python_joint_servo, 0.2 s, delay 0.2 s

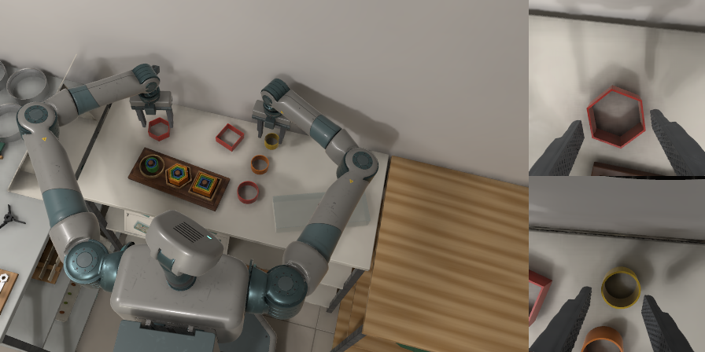R joints 82 27 -83 84 -97 93 -113, 678 -143 59, -1 1 -100, -18 -98 0, 62. L joints 95 38 -105 88 95 -79 57, 670 252 57, -1 0 -100, 13 -99 0, 82. Torso joints 643. Base. Camera -227 -184 1633, 43 2 -90, 14 -99 4
right.servo_j([1.435, 0.478, -1.448, 1.473, -1.687, 1.617, -1.980])
right.gripper.move(0.062)
left.servo_j([1.664, 0.670, -1.831, 1.544, 1.652, -1.370, 0.991])
left.gripper.move(0.082)
torso.move(0.643)
base.move(0.000, 0.000, 0.000)

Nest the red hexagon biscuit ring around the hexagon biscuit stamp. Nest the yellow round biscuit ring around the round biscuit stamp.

right.servo_j([1.435, 0.481, -1.450, 1.461, -1.695, 1.611, -1.996])
left.servo_j([1.664, 0.671, -1.831, 1.544, 1.651, -1.370, 0.991])
